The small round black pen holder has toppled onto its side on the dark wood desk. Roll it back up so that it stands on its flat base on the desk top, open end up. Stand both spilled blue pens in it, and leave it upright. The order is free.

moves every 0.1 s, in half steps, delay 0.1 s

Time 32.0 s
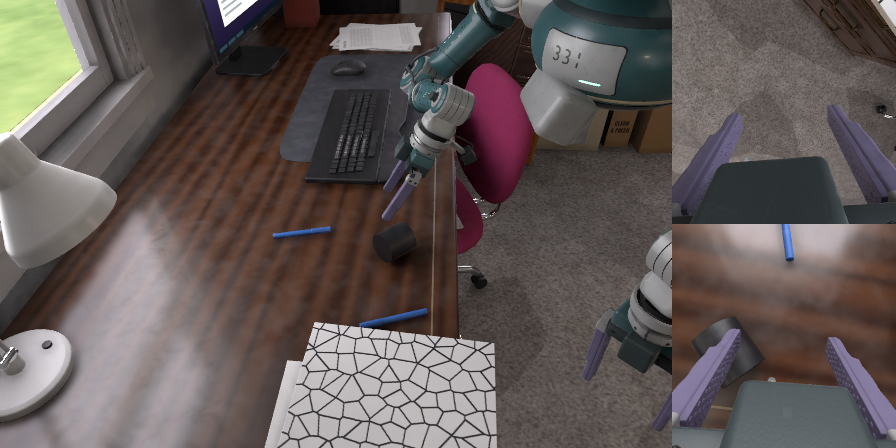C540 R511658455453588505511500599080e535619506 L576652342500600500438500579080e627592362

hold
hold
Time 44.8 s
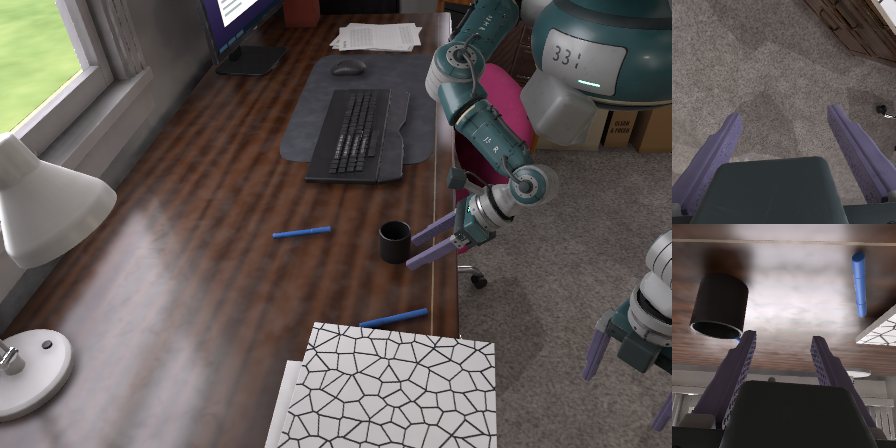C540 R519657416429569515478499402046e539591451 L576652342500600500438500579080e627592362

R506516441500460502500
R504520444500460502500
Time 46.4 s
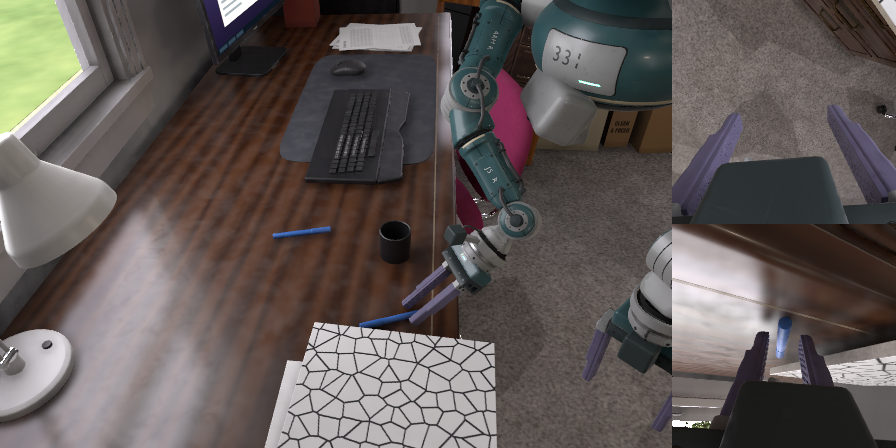C540 R515674399427567484522500402027e545603453 L576652342500600500438500579080e627592362

hold
R500500498500498500472
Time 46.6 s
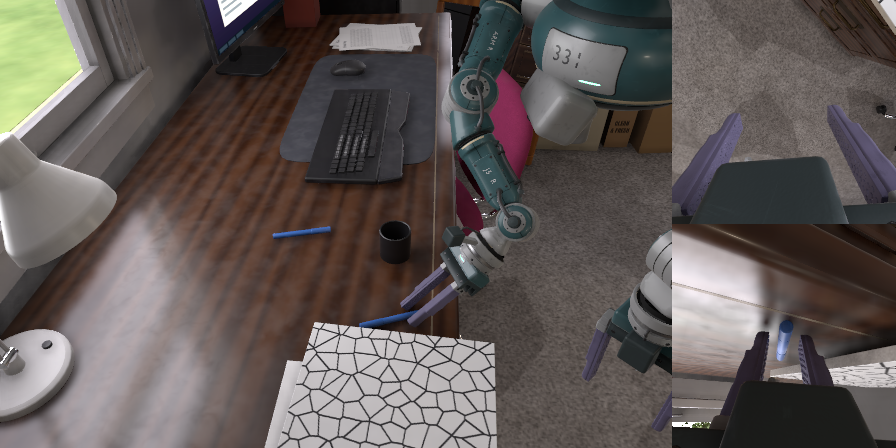C540 R515675399427567483522500402027e546604453 L576652342500600500438500579080e627592362

hold
R500500500500500500500
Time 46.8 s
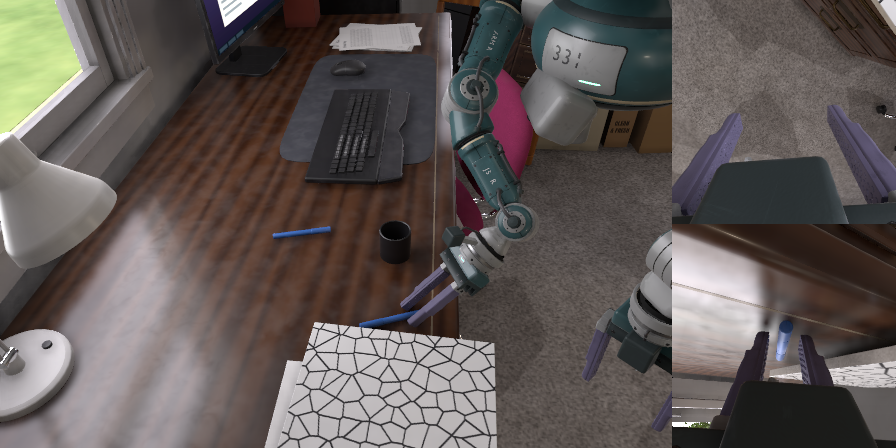C540 R515675399428567483523500403027e545604453 L576652342500600500438500579080e627592362

hold
hold
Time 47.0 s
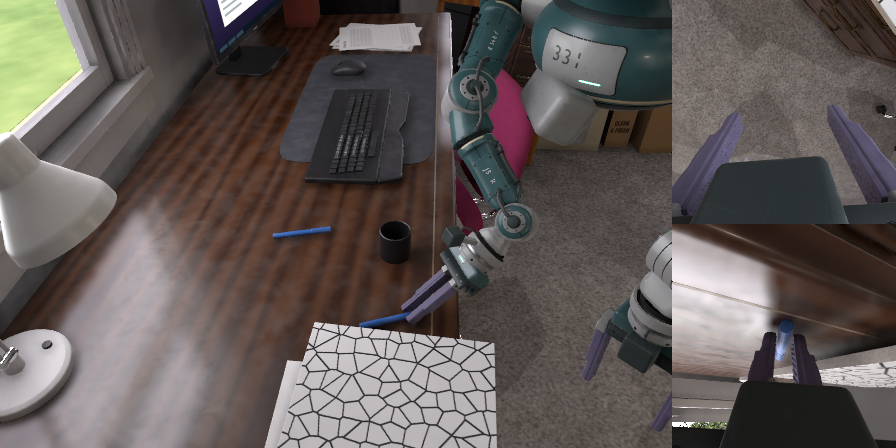C540 R515675399428567483522500403011e545604453 L576652342500600500438500579080e627592362

hold
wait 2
R502490502500500496500
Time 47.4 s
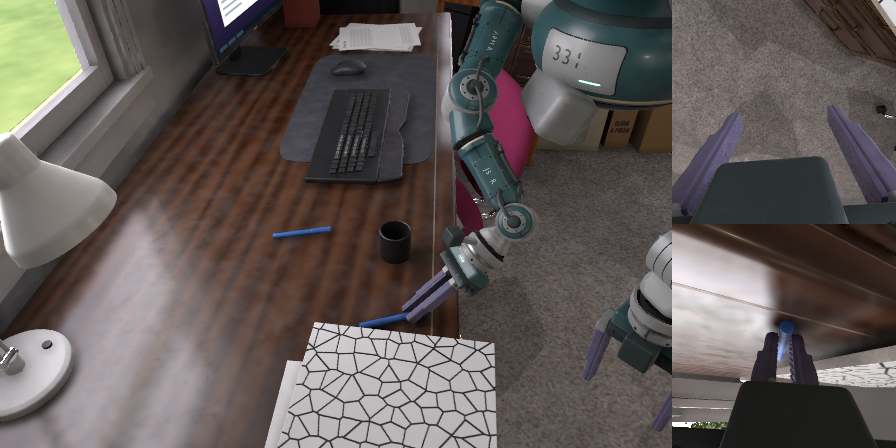C540 R515675399427567483522500403010e545604453 L576652342500600500438500579080e627592362

R504476506501502492500
R509448517503506482500
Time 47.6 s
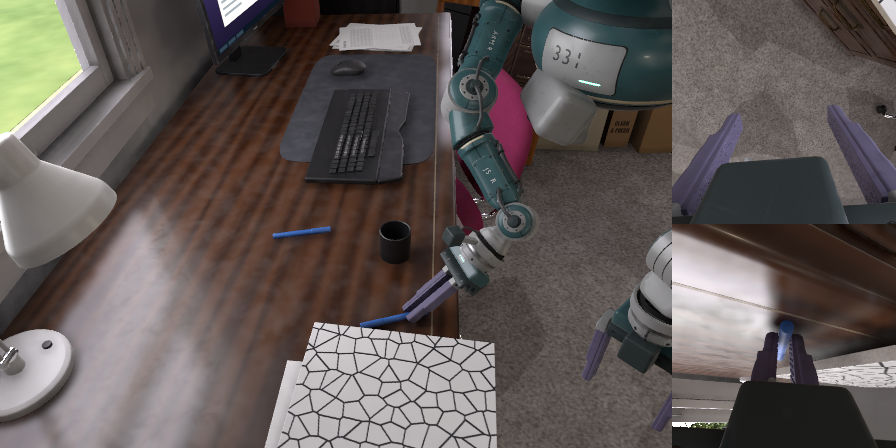C540 R515674399428567483522499403010e544603453 L576652342500600500438500579080e627592362

R518426531502510470500
R527420544501512464500
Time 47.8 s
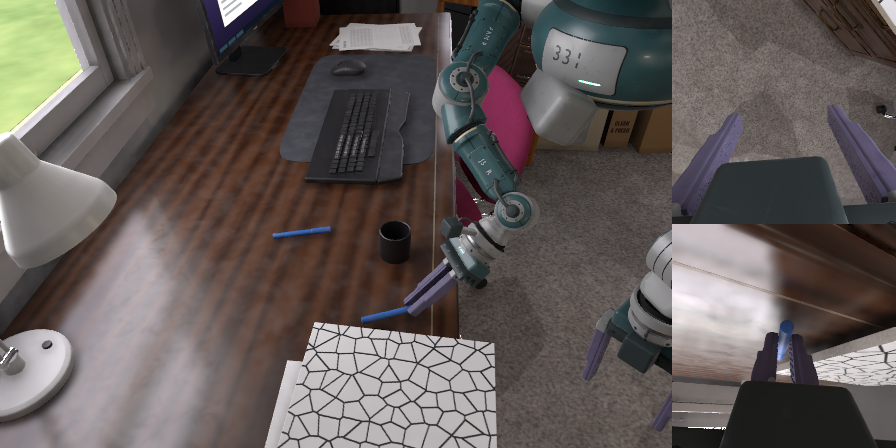C540 R516670400432571485521499402010e540599455 L576652342500600500438500579080e627592362

R532428554503512462500
R532442560503512460500
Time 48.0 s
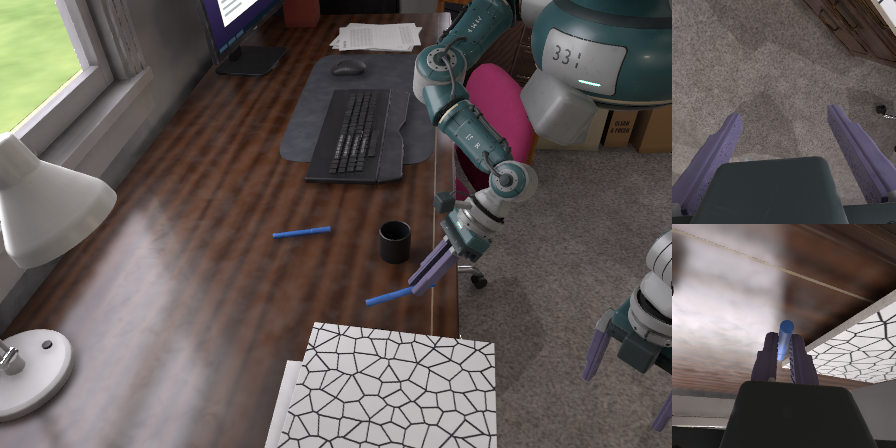C540 R519661405441580487517496402010e531593459 L575652342500600500438500579080e627592362

R531452562503512460500
R529458562503512462500
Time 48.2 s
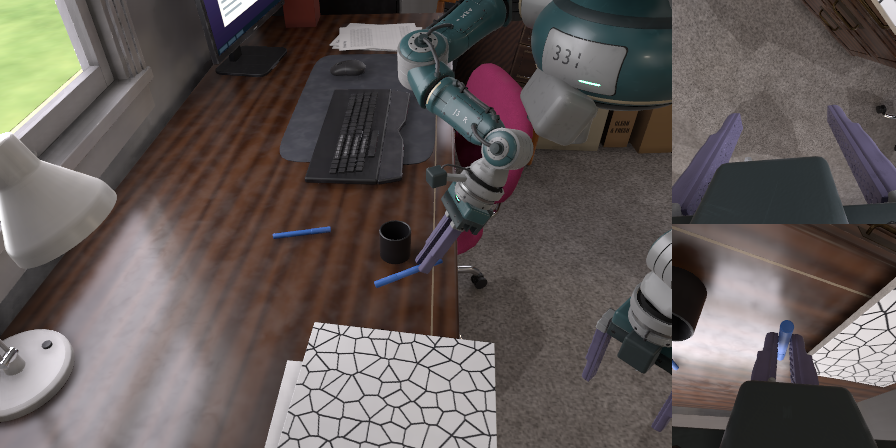C540 R522655411452587489513495401010e525589465 L576652342500600500438500579080e627592362

R528458560505512460500
R526460560505512460500
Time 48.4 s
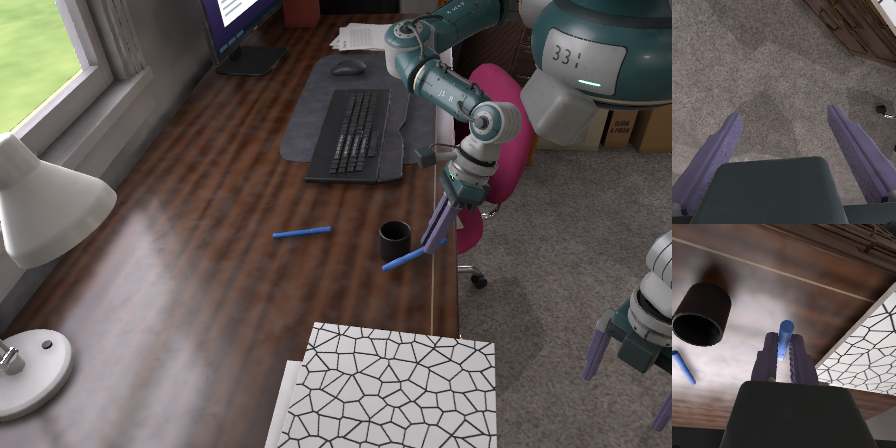C540 R525650417464593491508494401010e521586471 L576652342500600500438500579080e627592362

R525462562503512460500
R521466563503512460500
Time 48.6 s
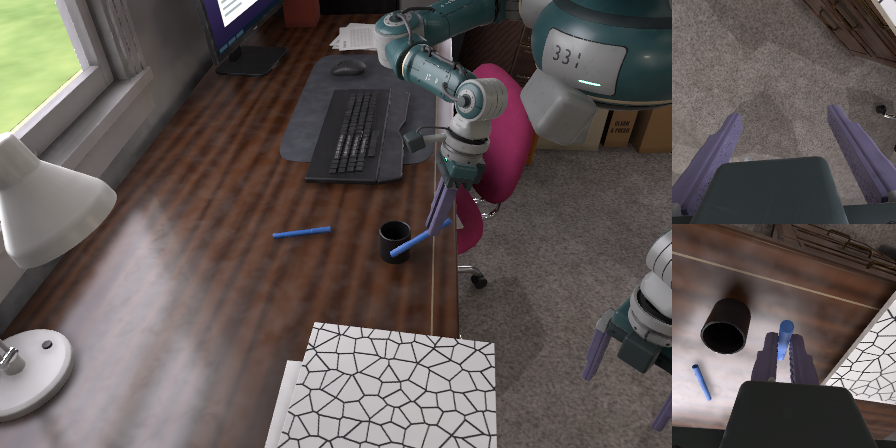C540 R528646423477597494503494400010e518584477 L576652342500600500438500579080e627592362

R516472559503512458500
R506482550505512458500
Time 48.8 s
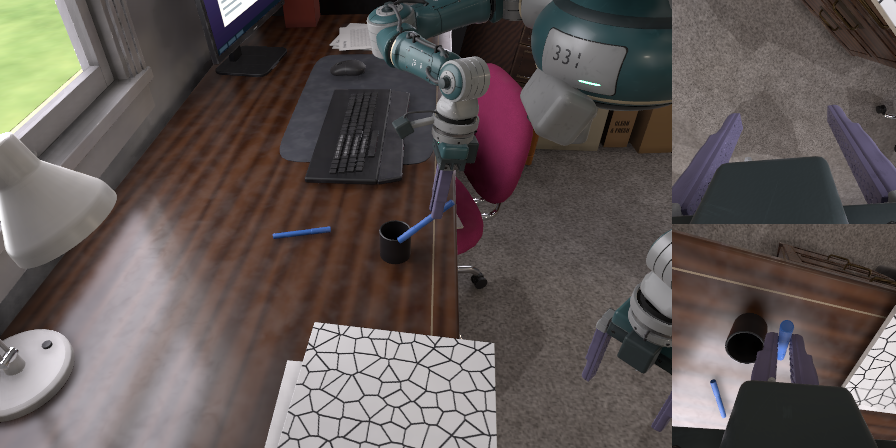C540 R530642429490599495498495400010e516583484 L576652342500600500438500579080e627592362

R495492538503512460500
R486498523502510466500
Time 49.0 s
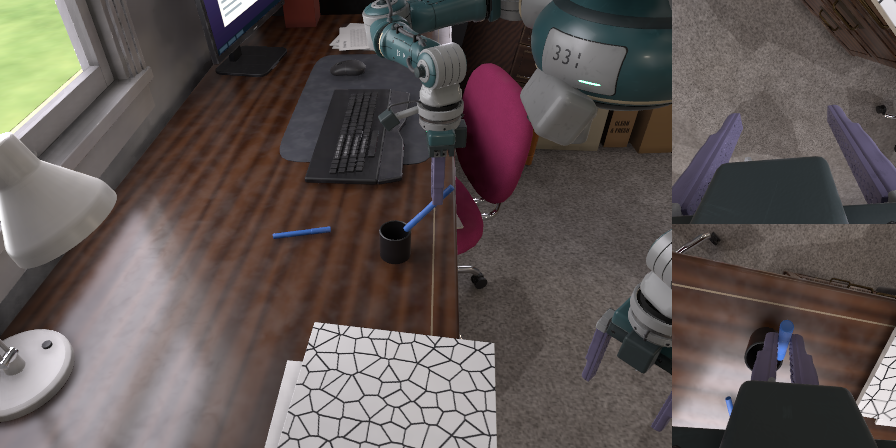C540 R531640435505600496494497400010e515583491 L576652342500600500438500579080e627592362

R485498509502508474500
R490500501501504486500
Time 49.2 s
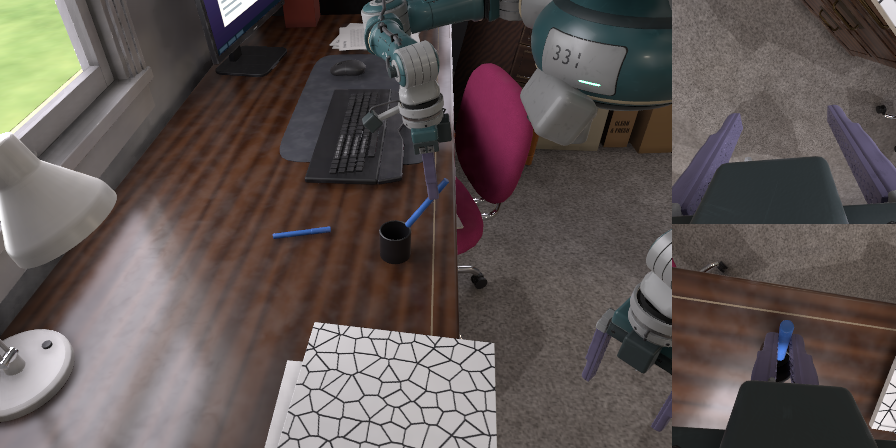C540 R530640438518598496490498401010e514584495 L576652342500600500438500579080e627592362

hold
R500500500
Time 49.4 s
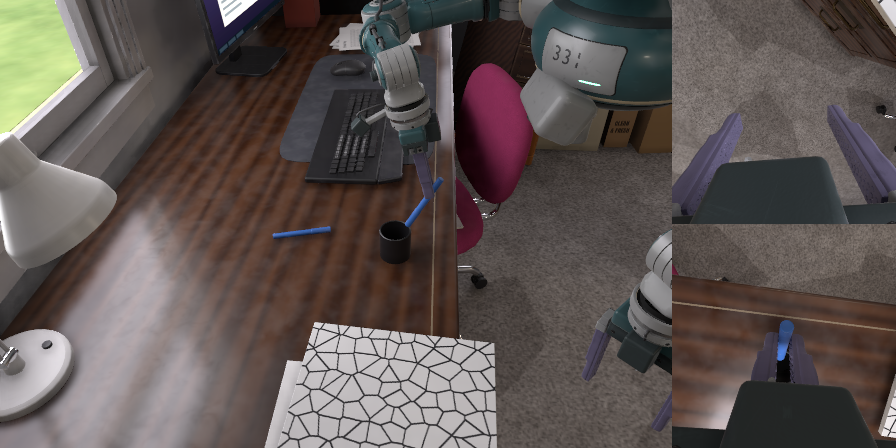C540 R528640438524597497488500401010e514584495 L576652342500600500438500579080e627592362

hold
hold
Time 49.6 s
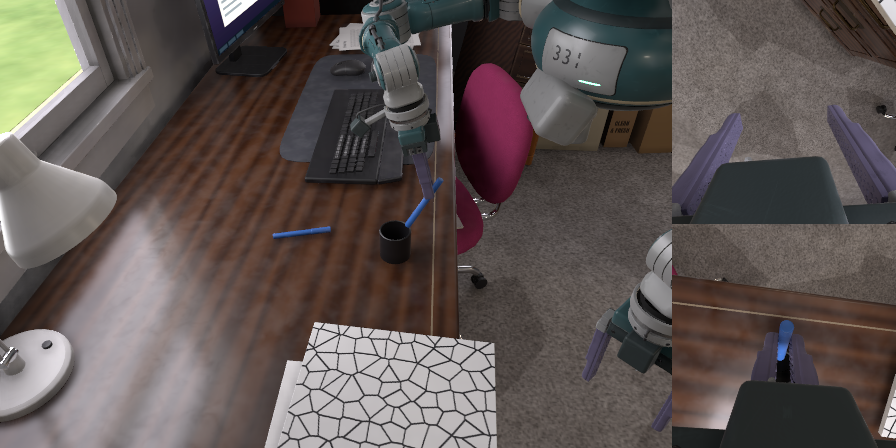C540 R528640438524597496488499401010e514584495 L576652342500600500438500579080e627592362

R492512503
R484528503
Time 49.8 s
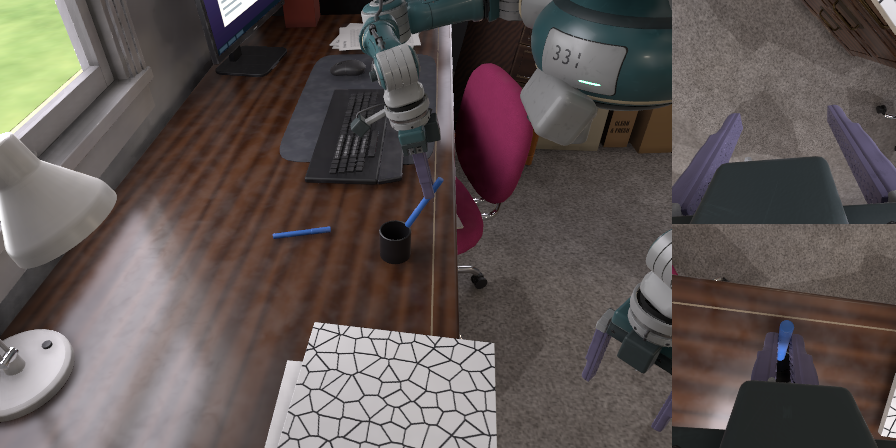C540 R528640438524597496488499401010e514584495 L576652342500600500438500579080e627592362

R474548506e502514502
R468560506e502514500
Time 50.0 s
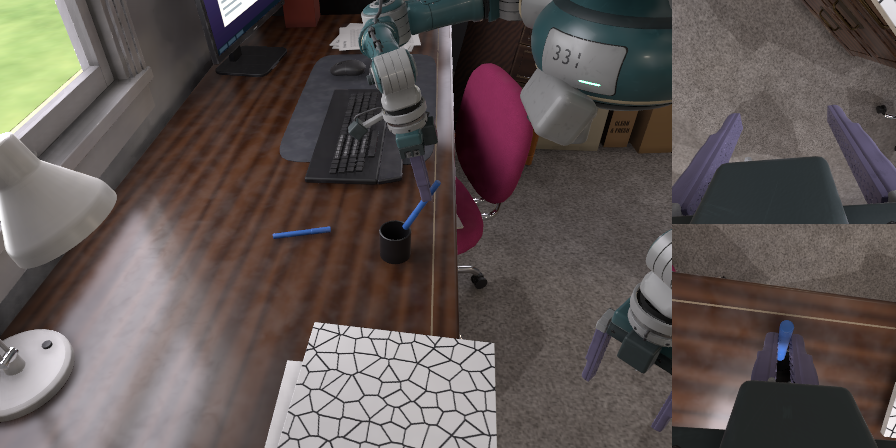C540 R527642438524597496488499401010e515585496 L576652342500600500438500579080e627592362

R468558506e504520498
R474548504e504518498
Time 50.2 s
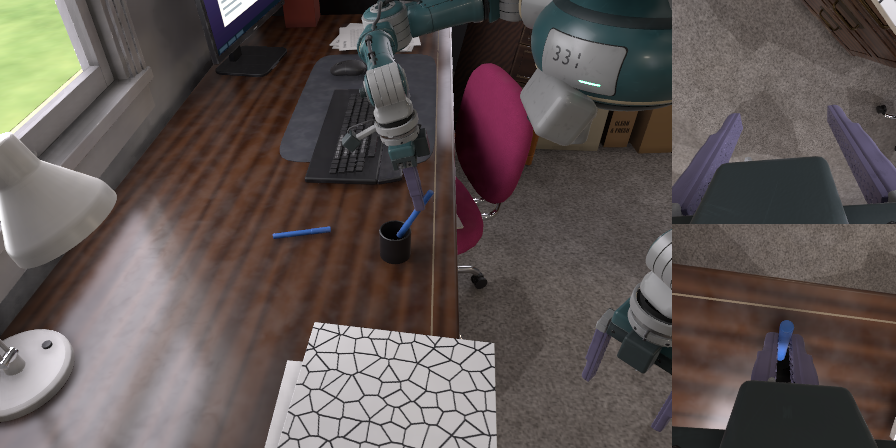C540 R524648439524597497488500401010e515587496 L576653342500600500438500579080e627592362

R484534501
R488520501500500500516
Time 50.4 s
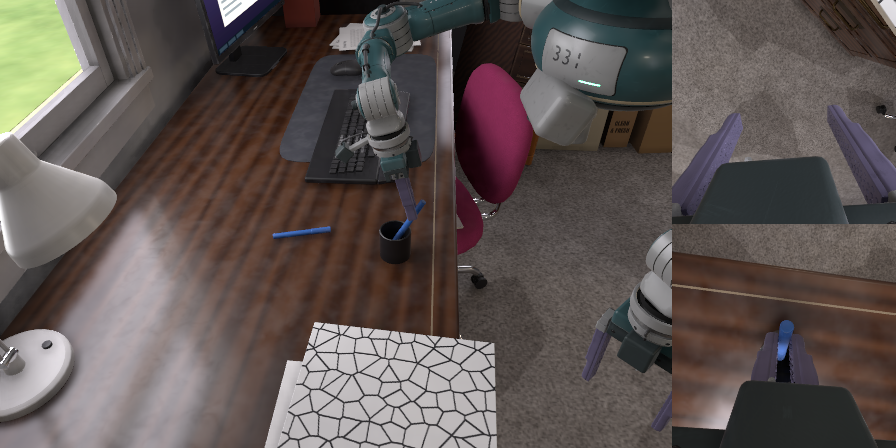C540 R521654439524597497488500401010e515589496 L576652342500600500438500579080e627592362

R494508500
hold
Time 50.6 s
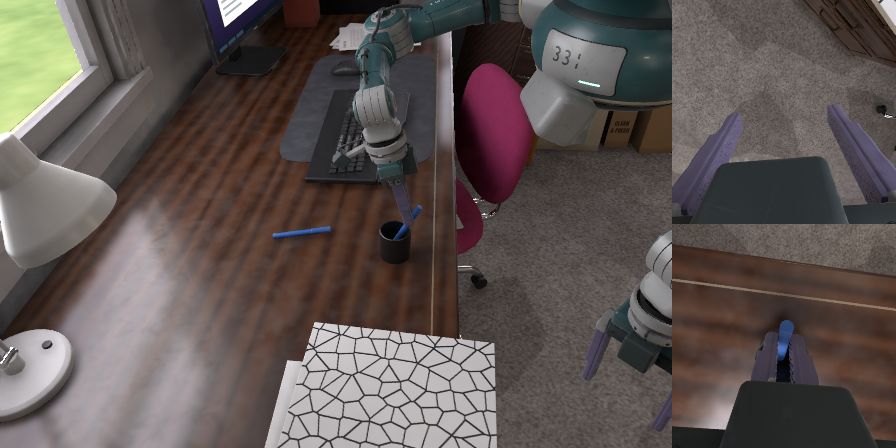C540 R520656439524597497488500401010e516590495 L576652342500600500438500579080e627592362

hold
hold
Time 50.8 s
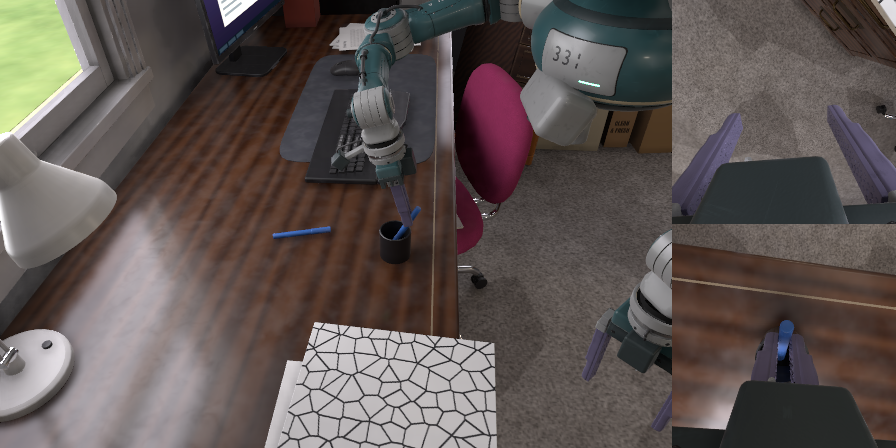C540 R520656439525597497488500401010e516590495 L576652342500600500438500579080e627592362

hold
hold
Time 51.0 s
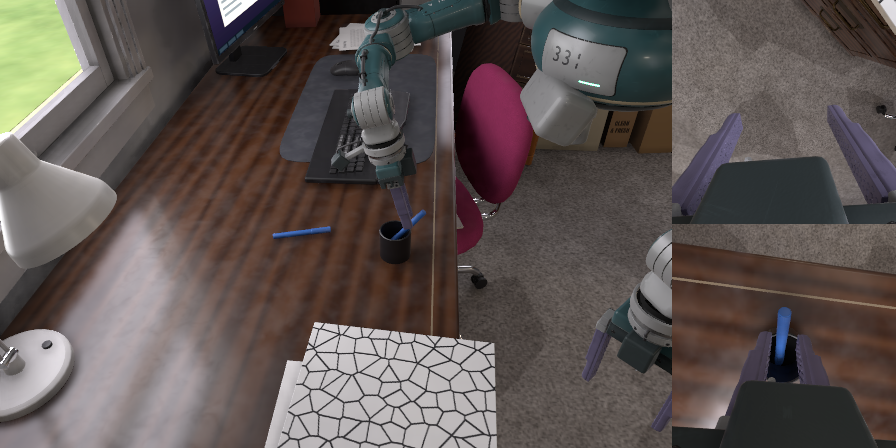C540 R520656439524597497488500401026e516590495 L576652342500600500438500579080e627592362

hold
R496490500500500504500
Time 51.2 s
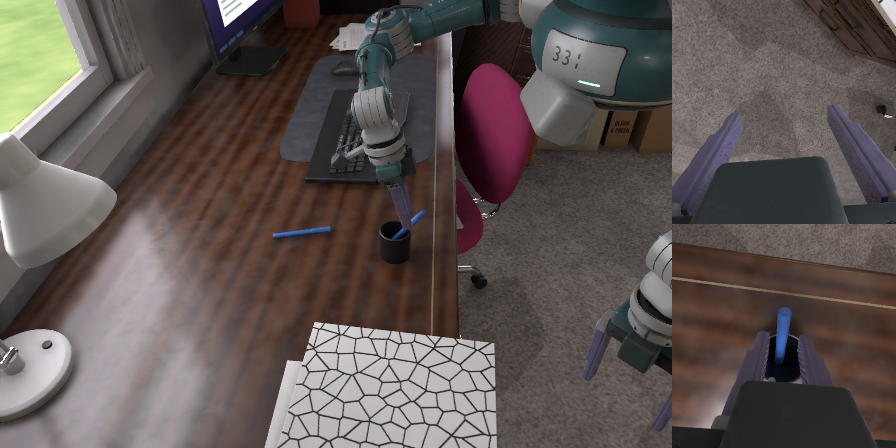C540 R520656439524597497488500401026e516590495 L576652342500600500438500579080e627592362

R490478503501498508500
R473470508501496518500
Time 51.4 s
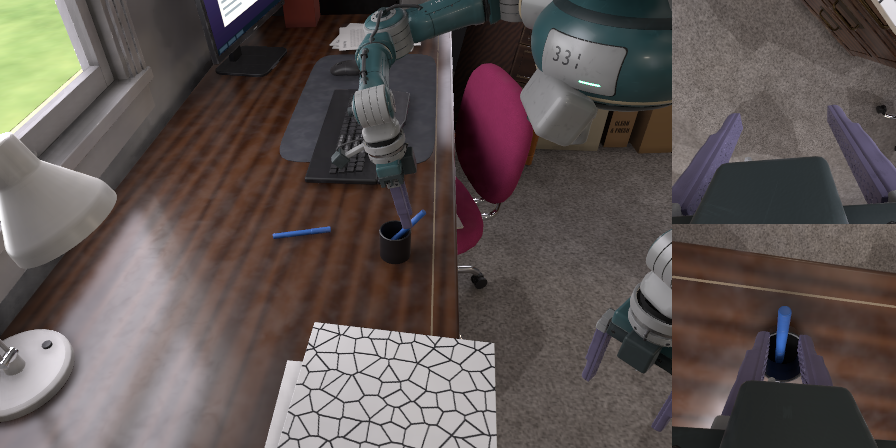C540 R519655439523597497488500401026e515590495 L576652342500600500438500579080e627592362

R455472517500492528500
R438488529501490536500
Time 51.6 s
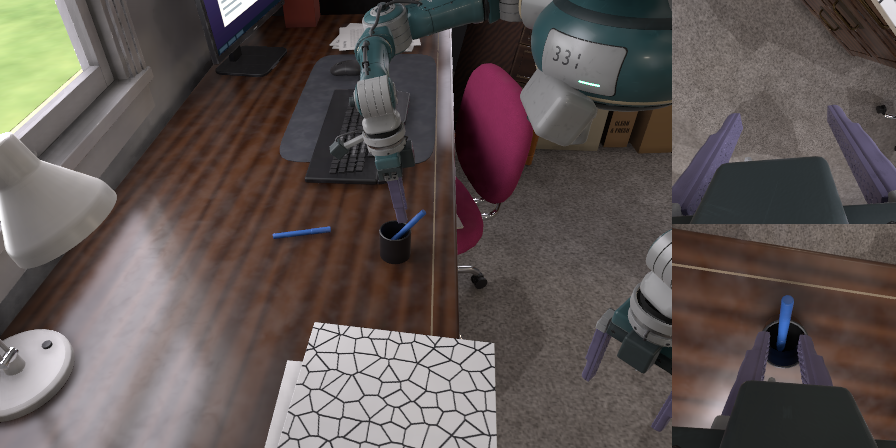C540 R516652440515599497490499401026e515588496 L576652342500600500438500579080e627592362

R427504537501490538510
R419514542503490538500
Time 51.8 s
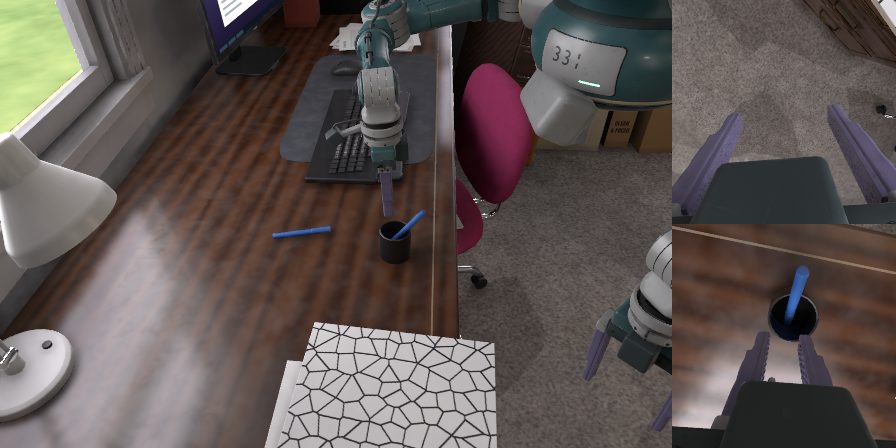C540 R509651444502600498494498400026e515586499 L576652342500600500438500579080e627592362

R417516542501490538500
R417522540501490538500
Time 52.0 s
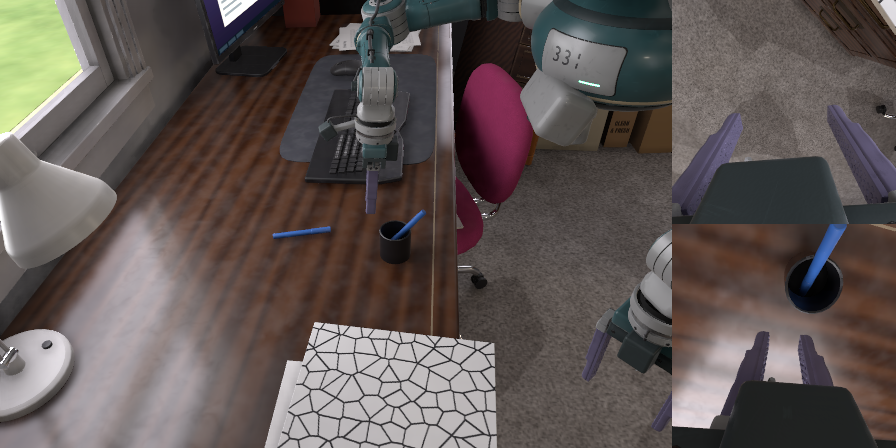C540 R500653448489599498498498400032e515585503 L576652342500600500438500579080e627592362

R415526540501490540500
R419530538501490540500
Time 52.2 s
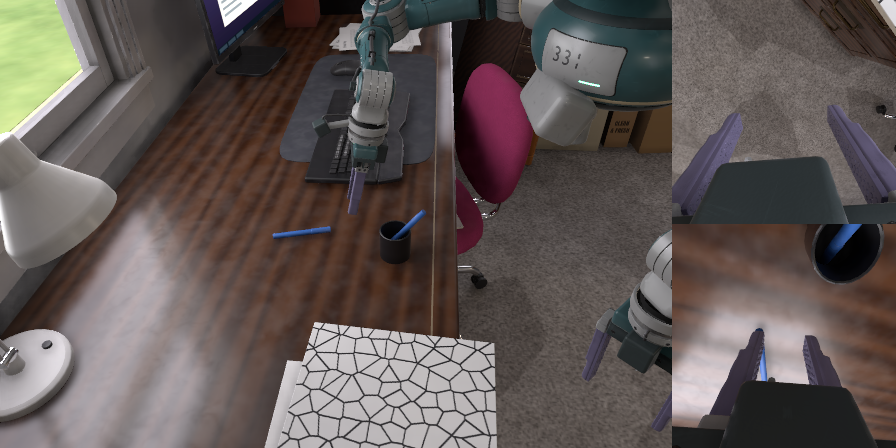C540 R492655452476597498502498400036e515586506 L576652342500600500438500579080e627592362

R426530533501490538500
R446524524500490532500
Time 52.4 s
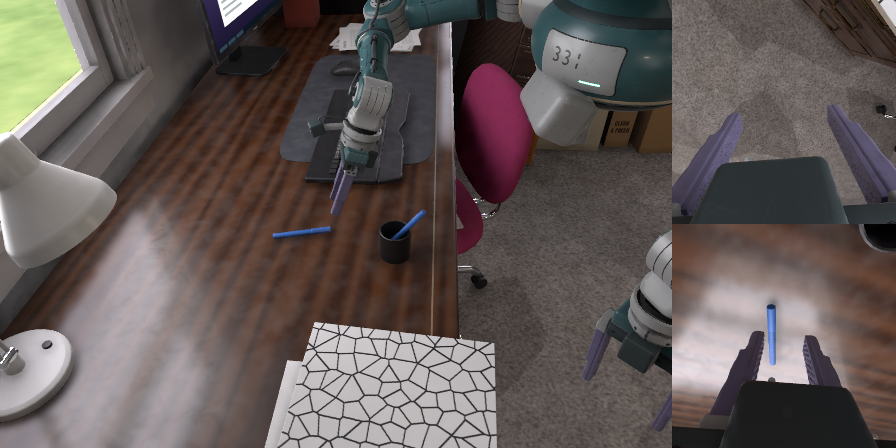C540 R483658456463593497506499400036e516587510 L576652342500600500438500579080e627592362

R465514515500492526500
R482506505499496516500
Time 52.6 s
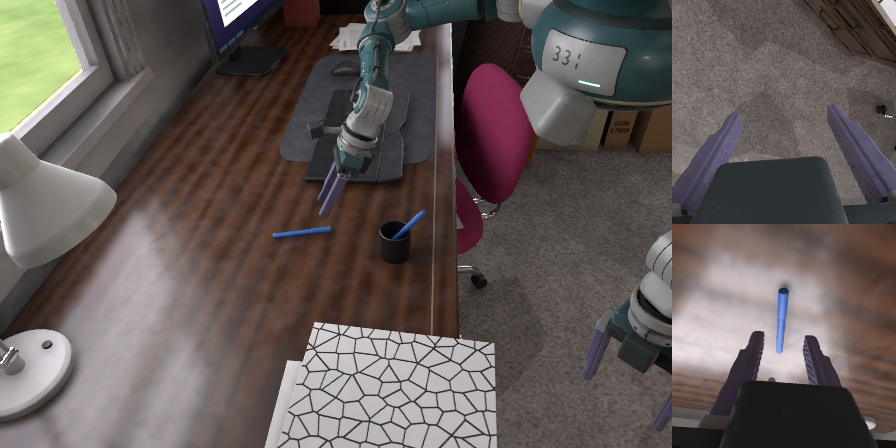C540 R478660458453588495509500400036e517588512 L576652342500600500438500579080e627592362

hold
hold
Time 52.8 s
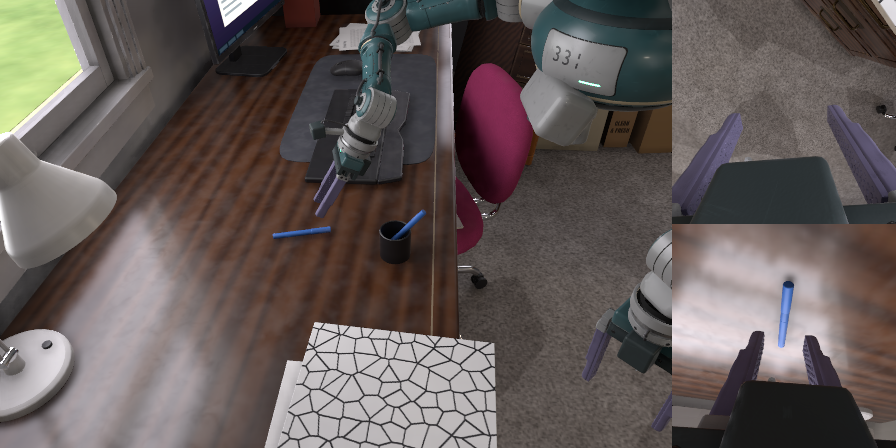C540 R477661459449586495510500401036e517589513 L576652342500600500438500579080e627592362

hold
R496522500
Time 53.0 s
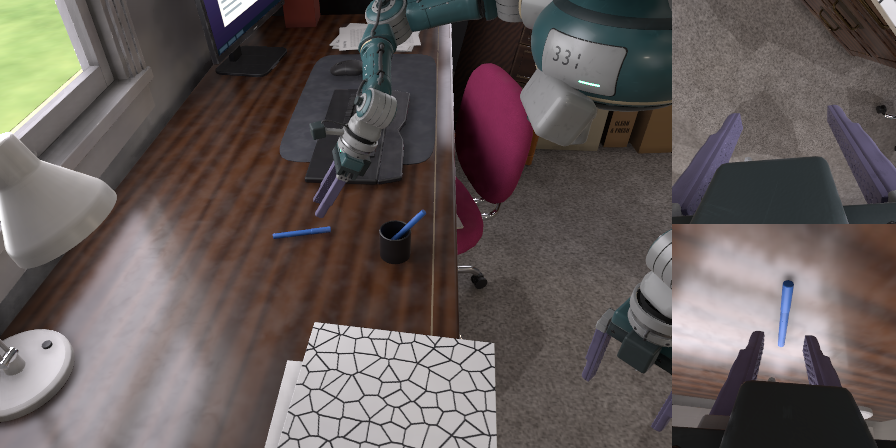C540 R477661459449586495510500401036e517589513 L576652342500600500438500579080e627592362

R490542499500500500492
R484558499
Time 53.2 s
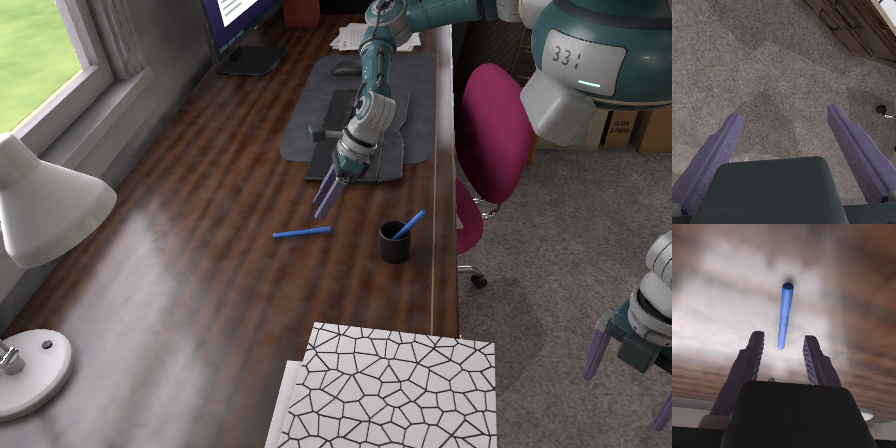C540 R476664459449586495510500401036e517590512 L576652342500600500438500579080e627592362

R482562499
R486550499
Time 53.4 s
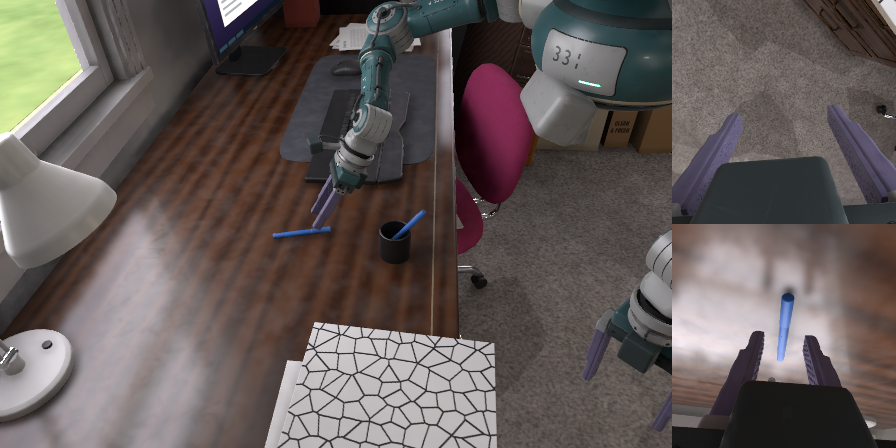C540 R474670458449586495510500401036e518592510 L576652342500600500438500579080e627592362

R492530499
R496512500
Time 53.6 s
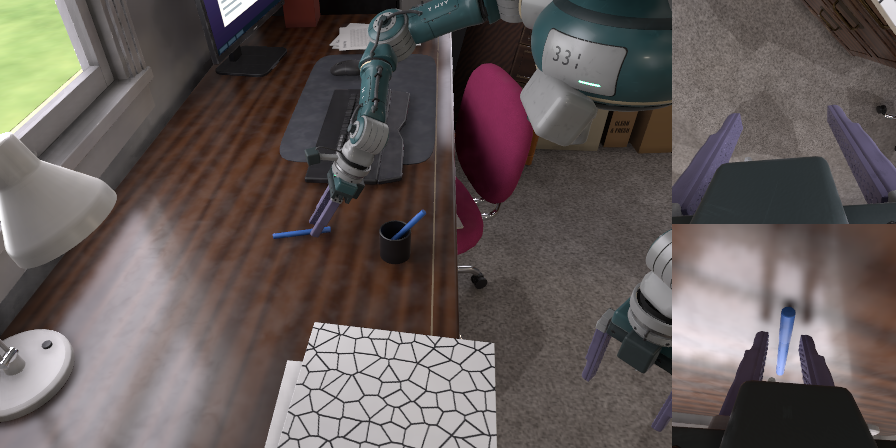C540 R473674458449586495510500401028e518595508 L576652342500600500438500579080e627592362

R500504500
hold
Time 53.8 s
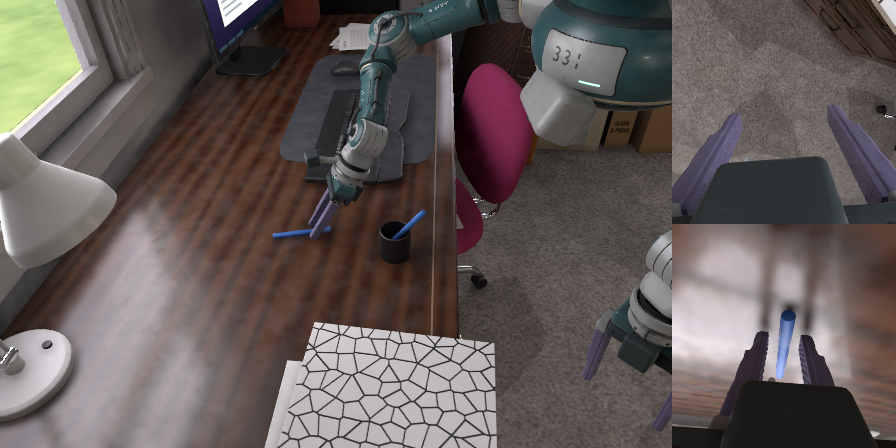C540 R473675458449586495510500401028e518596507 L576652342500600500438500579080e627592362

R500500500500500500472
R500500500
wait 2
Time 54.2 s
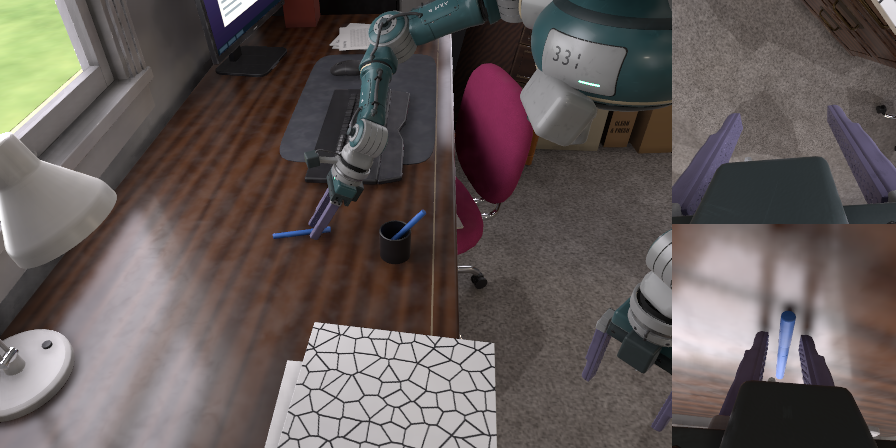C540 R473675458449586495510500401028e518596507 L576652342500600500438500579080e627592362

hold
hold
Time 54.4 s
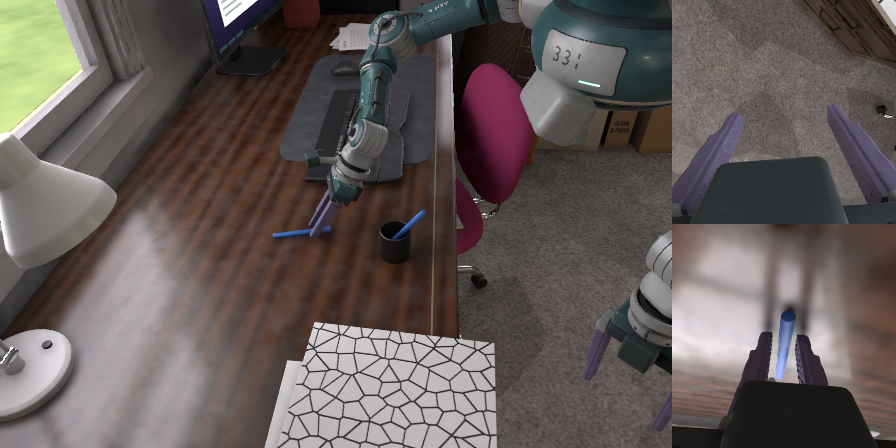C540 R473675458449586495510500401016e518596507 L576652342500600500438500579080e627592362

hold
hold
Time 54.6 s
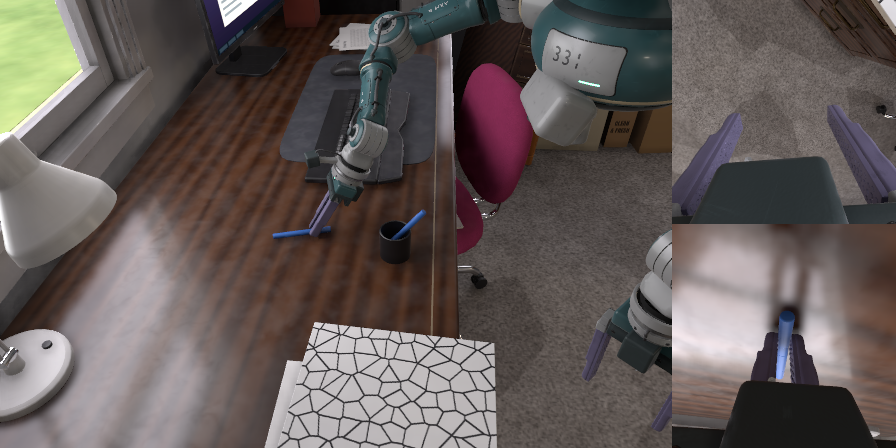C540 R473675458449586495510500401010e518596507 L576652342500600500438500579080e627592362

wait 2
R504490498500502498500
R510476495500502494500e494482502
R525448488499504482500e488464503
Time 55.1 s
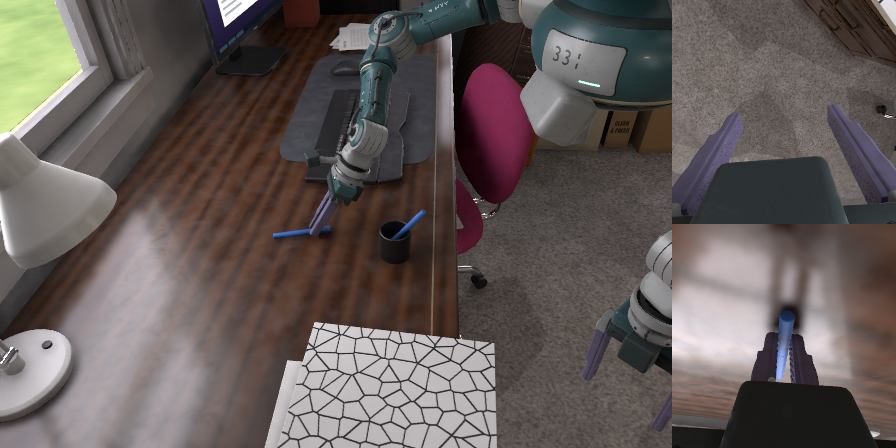C540 R473675458449586495510500401010e518596507 L576652342500600500438500579080e627592362

R543428481500508470500
R562422471499510462500
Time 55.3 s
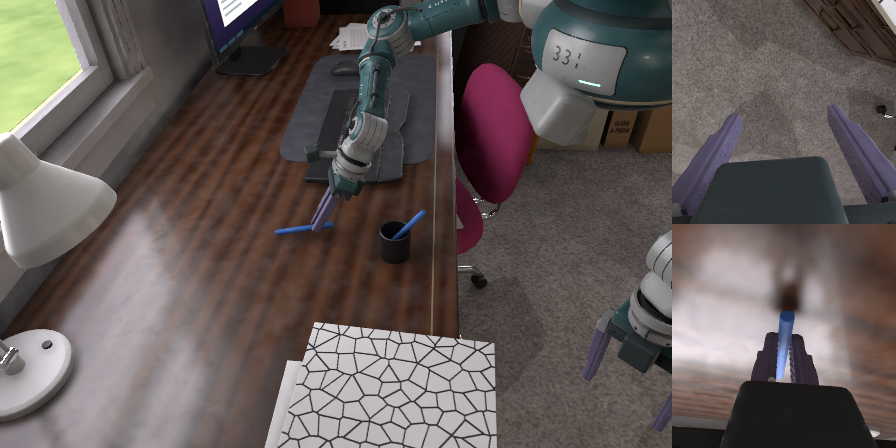C540 R475670457453588495509499400010e517592508 L576652342500600500438500579080e627592362

R576430466497510460500
R582444466497510458500
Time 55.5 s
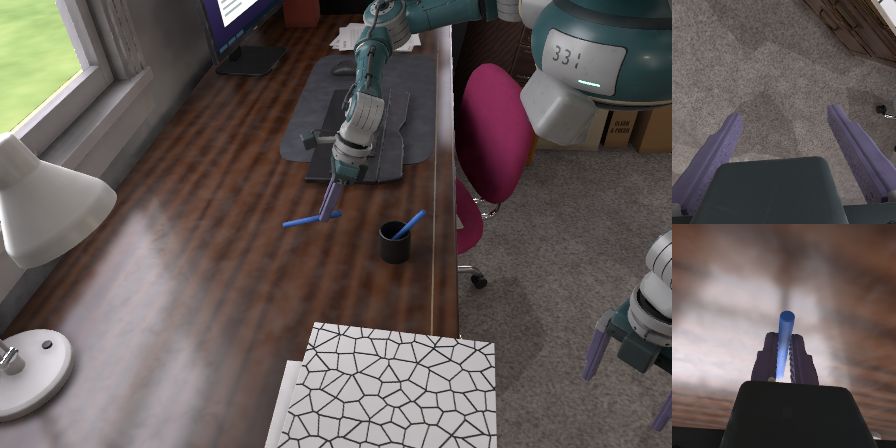C540 R481662454465593496505498400010e516588508 L575652342500600500438500579080e627592362

R580454466497510458500
R578460464497510458500
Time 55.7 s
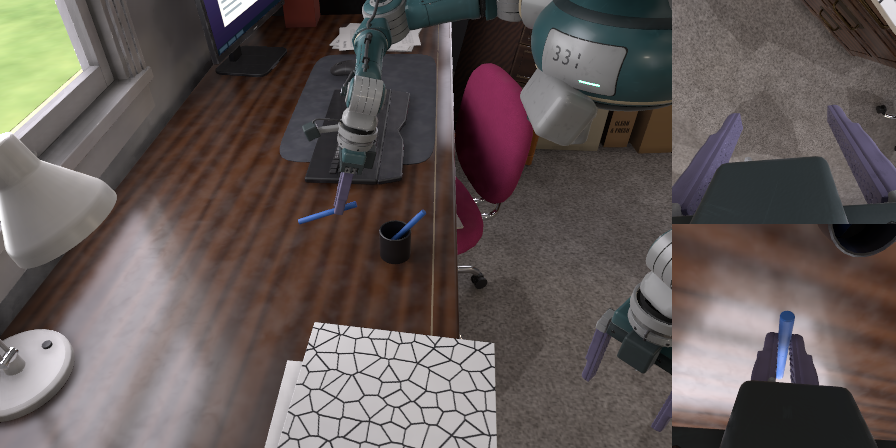C540 R489656451478597496501496400010e515586506 L576652342500600500438500579080e627592362

R576460464497510460500
R572462467497510460500
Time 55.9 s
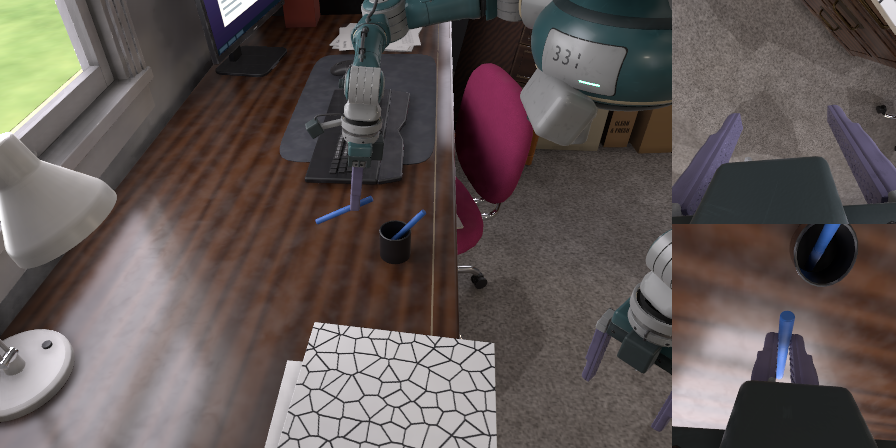C540 R497652448492600495497495400010e515585504 L576652342500600500438500579080e627592362

R570462467497510460500
R570464467497510458500
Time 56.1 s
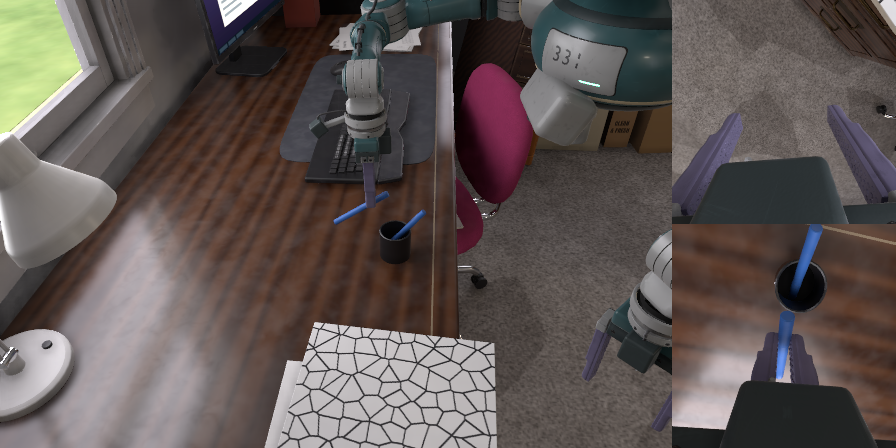C540 R505648444505600494492495400010e514584501 L576652342500600500438500579080e627592362

R568466467497510460500
R564472469497510460500
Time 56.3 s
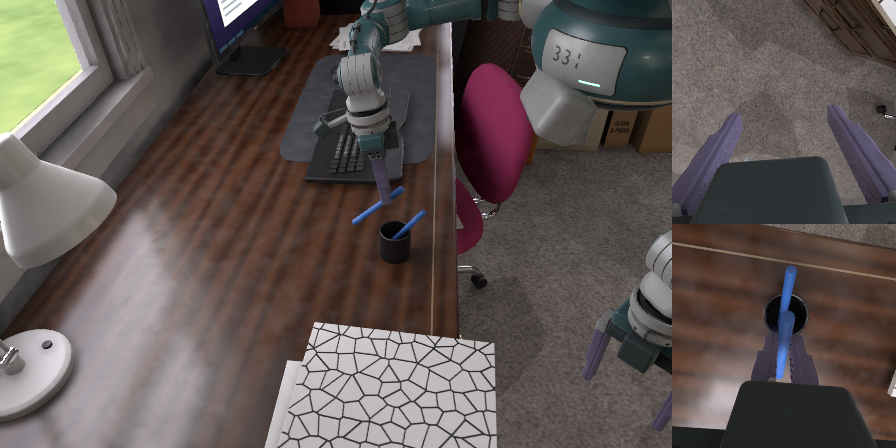C540 R512644441520598493488495401010e514584499 L576652342500600500438500579080e627592362

R558478472497510460500
R540488477497510460500
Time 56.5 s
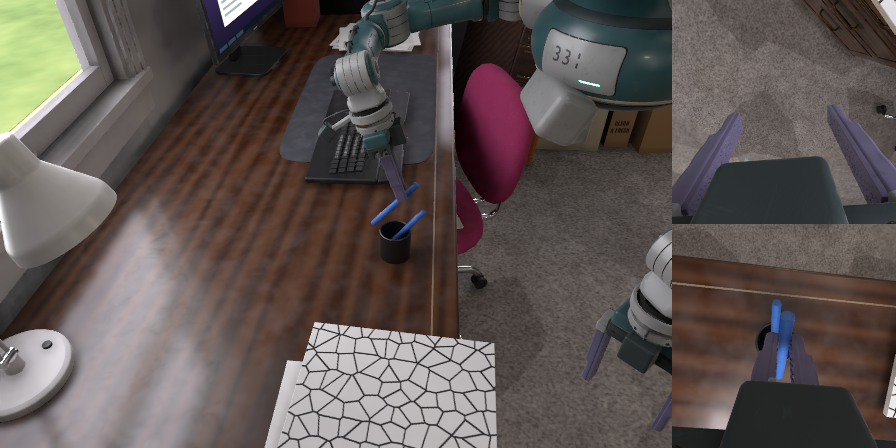C540 R518641437533594491484496401010e514585496 L576652342500600500438500579080e627592362

R523496482495510462500
R505500490496508466500
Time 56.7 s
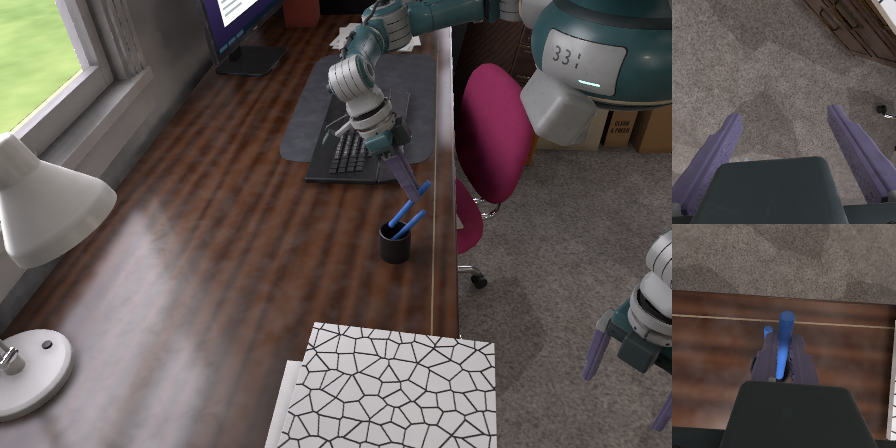C540 R523639435546588489480498402010e515586494 L576652342500600500438500579080e627592362

R494502496498506474500
R492500499499504486500
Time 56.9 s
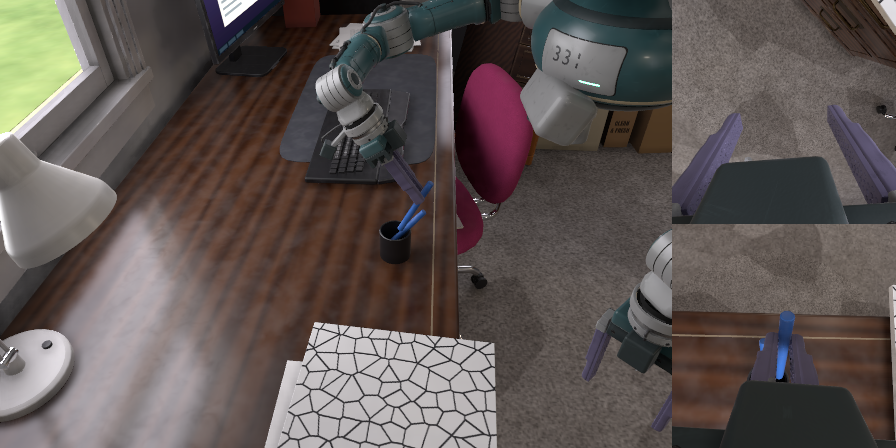C540 R524639434556582486477499403010e515588492 L576652342500600500438500579080e627592362

hold
hold
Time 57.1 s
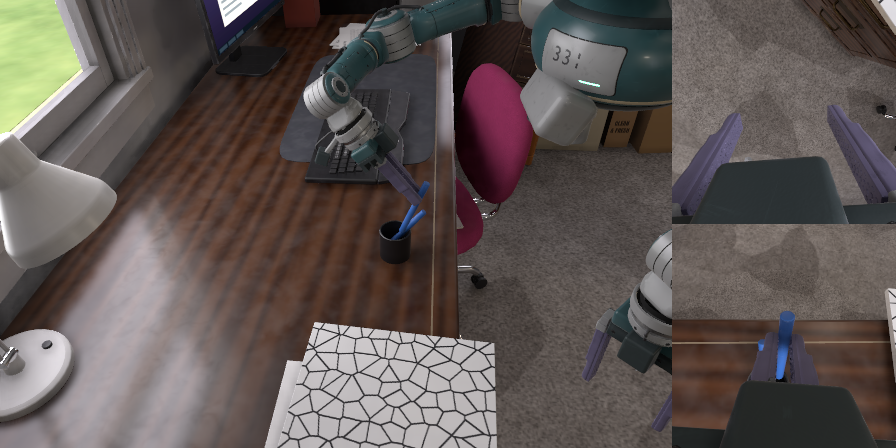C540 R523639434561578485475500403010e516589490 L576652342500600500438500579080e627592362

hold
R496514502
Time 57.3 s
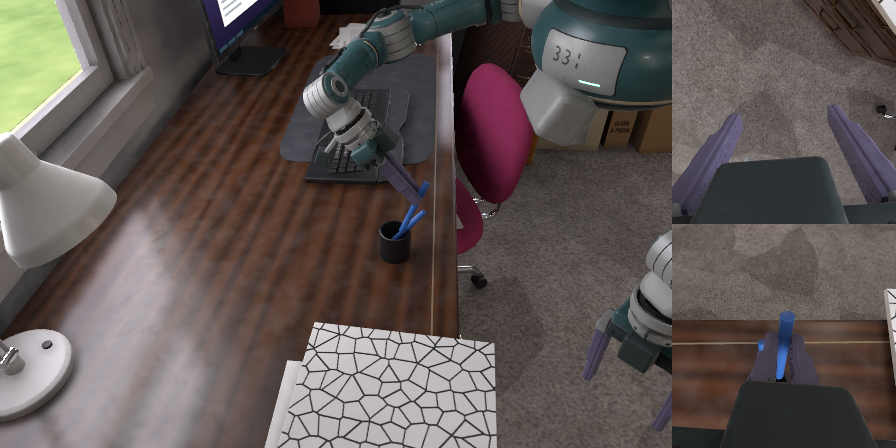C540 R523639434561578484475500403010e516589490 L576652342500600500438500579080e627592362

R490528503
R484548505
